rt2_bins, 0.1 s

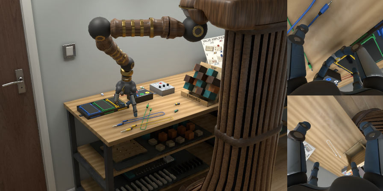R 412 -496 283, 0 0 -100, 0 100 0, 195, tips 0 -110 179, 109 0 179, 0 109 179, -109 0 179. L 513 387 46, 13 0 -99, -1 100 0, 9, tips 0 13 162, 115 0 177, 0 -15 162, -116 0 177. Base. Camera -1158 1356 938, 77 -51 -39, -55 -83 -1

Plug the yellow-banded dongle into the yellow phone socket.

0 128 128 128 128 128 128 0 128 128 128 128 128 128 128 128 128 128 128 128 129 128 126 128 128 128 255 128 128 128 128 128 128 128 128 128 128 128 128 128 128 128
